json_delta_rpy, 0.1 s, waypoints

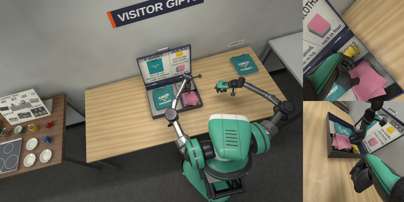R 527 -167 947, 6 7 -100, 62 78 9, 0, tips 21 44 80, 17 48 124, 6 43 74, -10 40 66, -22 39 60. L 627 57 919, -45 2 -89, -89 6 45, 34, tips 15 -22 125, 21 -71 126, 4 -71 125, -12 -71 122, -28 -74 109. Base. Camera -128 337 2270, 48 4 -87, -21 -97 -16

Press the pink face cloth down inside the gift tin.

{"right": {"position": {"x": 0.6, "y": -0.7, "z": 0.8}, "thumb": {"thumb_x": 0.8, "thumb_y": -0.8, "thumb_z": 0.0}, "index": {"index_x": -0.4, "index_y": -0.3, "index_z": 0.3}, "middle": {"middle_x": 0.0, "middle_y": 0.7, "middle_z": -0.2}, "ring": {"ring_x": 0.2, "ring_y": 0.0, "ring_z": -0.2}, "little": {"little_x": -0.2, "little_y": 0.0, "little_z": 0.3}}, "left": {"position": {"x": -7.6, "y": 2.1, "z": 11.3}, "rotation": {"roll": -0.2, "pitch": -3.0, "yaw": -1.8}, "thumb": {"thumb_x": -0.1, "thumb_y": 0.1, "thumb_z": -0.3}, "index": {"index_x": 0.0, "index_y": 0.3, "index_z": 0.1}, "middle": {"middle_x": -0.2, "middle_y": 0.2, "middle_z": 0.1}, "ring": {"ring_x": 0.0, "ring_y": -0.1, "ring_z": 0.0}, "little": {"little_x": 0.0, "little_y": -0.2, "little_z": 0.0}}, "base": {"forward": 0.2, "left": 0.2, "turn_left": 0.0}}
